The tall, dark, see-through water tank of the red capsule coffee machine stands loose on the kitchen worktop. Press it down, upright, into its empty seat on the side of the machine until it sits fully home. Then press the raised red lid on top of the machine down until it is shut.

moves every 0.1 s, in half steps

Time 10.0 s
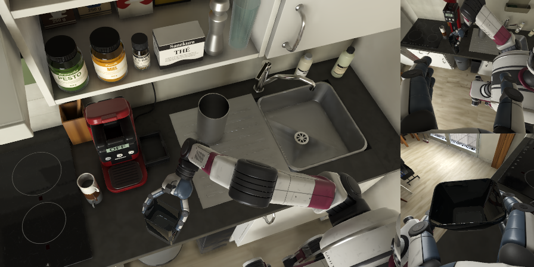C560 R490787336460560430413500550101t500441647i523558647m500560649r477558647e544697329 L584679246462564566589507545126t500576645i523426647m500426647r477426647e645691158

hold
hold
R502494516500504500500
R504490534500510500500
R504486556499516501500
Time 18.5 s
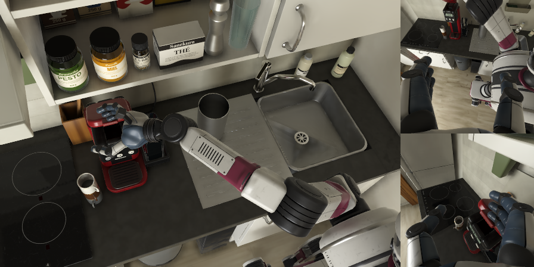C560 R450713371412542520516487598084t500448645i523550647m500550647r477549647e564682310 L584679246462564566589507545126t500576645i523426647m500426647r477426647e645691158

R513560469e500518465
R509562473e502510480
R504560484e501504493
R504554493e494508495
R503544497e492506500
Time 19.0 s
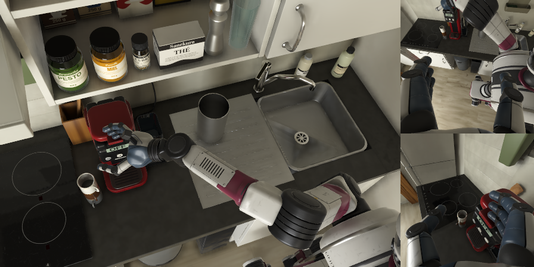C560 R452730365411542520516487598084t500448645i523550646m500550647r477550647e563685304 L584679246462564566589507545126t500576645i523426647m500426647r477426647e645691158

R500538497e492506503
R500536500e490510499
R499536501
R497528503
hold
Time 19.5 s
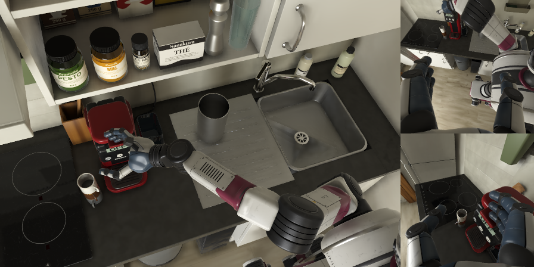C560 R452733364411540521516484597084t500448645i523550646m500550647r477552646e562687303 L585679245462564566589507545126t500576645i523426647m500426647r477426647e645691158

hold
Rr500497501
Rr500496501e499492516
Re505474535
Re510460553
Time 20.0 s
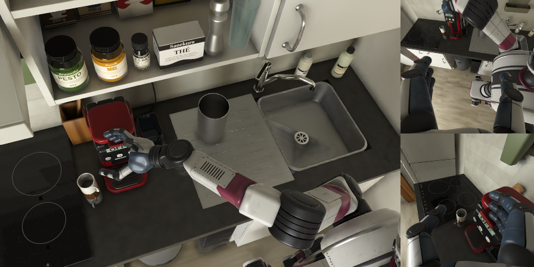C560 R452733364411540521516483597084t500449645i523550646m500550647r477552646e563685305 L585679245462564566589507545126t500576645i523426647m500426647r477426647e645691158

Rr500495501e512458563
Rt500499500i500502500m500501500r500496501e512462563
R499516504t500490500i500510500m500510500r500505501e511468555
R502502504t500487500i500513500m500513500r500509501e514472543
R507480498r500512501e527466539
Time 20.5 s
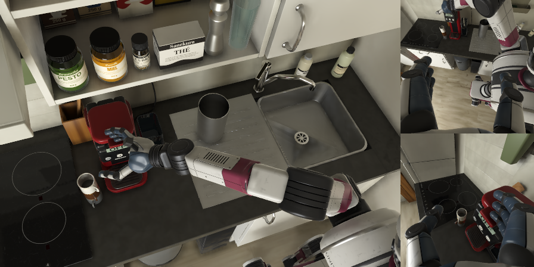C560 R452733364412542521516485597102t500440645i523559647m500560647r477557647e567677316 L584679246462564566589507545126t500576645i523426647m500426647r477426647e645691158

R515454492t500493500r500512500
R533442474r500508499
R555452453r500501499
R562470443
R559484446r500498500
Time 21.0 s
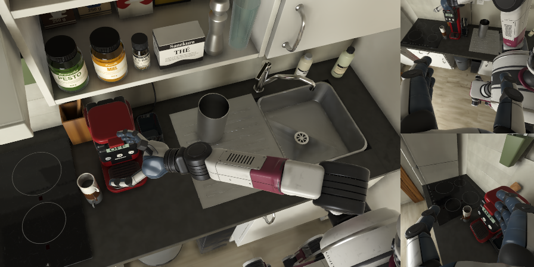C560 R464722353411541520516487598110t500435645i523562647m500563647r477564647e582668315 L584679246462564566589507545126t500576645i523426647m500426647r477426647e645691158

R548490458
R535494469r500499500
R519496482
hold
hold
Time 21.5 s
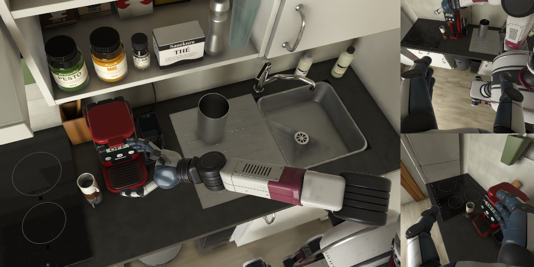C560 R470720348411542520516487598110t500435645i523562647m500563647r477563647e591666310 L584679246462564566589507545126t500576645i523426647m500426647r477426647e645691158

hold
hold
hold
hold
hold
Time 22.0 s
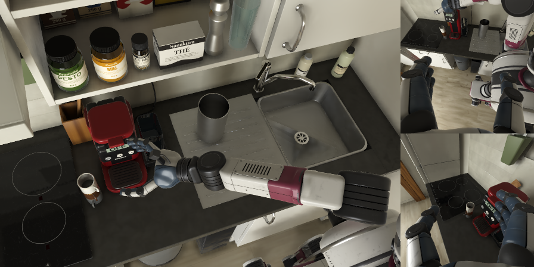C560 R470720348411542520516487598110t500435645i523562647m500563647r477563647e591666310 L584679246462564566589507545126t500576645i523426647m500426647r477426647e645691158

hold
hold
hold
hold
hold
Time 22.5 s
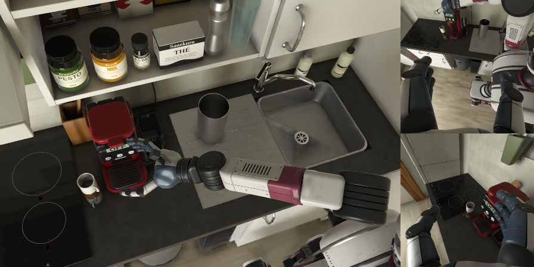C560 R470721348411542520516487598110t500435645i523562647m500563647r477563647e591666310 L584679246462564566589507545126t500576645i523426647m500426647r477426647e645691158

hold
hold
hold
hold
hold
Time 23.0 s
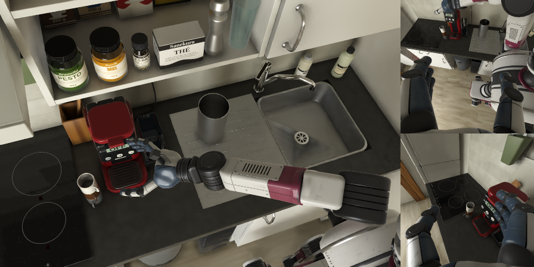C560 R470721348411542520516487598110t500435645i523562647m500563647r477563647e591666310 L584679246462564566589507545126t500576645i523426647m500426647r477426647e645691158

done
